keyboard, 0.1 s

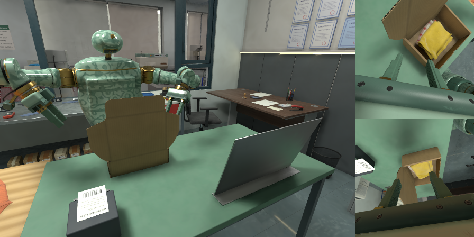R -424 233 608, 50 85 18, -40 3 92, 61. L -25 272 814, -32 80 -50, -87 -4 49, 50. Base. Camera 475, 0 34 94, 100 -1 0

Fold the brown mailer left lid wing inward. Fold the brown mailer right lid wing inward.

R> d8 r4 s6 i1 e1 L> d7 r5 s4 k1 e4
